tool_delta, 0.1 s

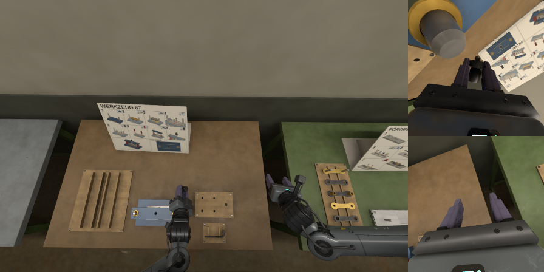R 301 727 87, 10 78 62, 99 0 -16, 58. L -102 838 52, -7 64 77, -62 -63 46, 29. Base. Head 0 69. Camera 952, 0 93 36, 100 0 0

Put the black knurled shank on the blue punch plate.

R500500500 L531526483491499457471 B500500500
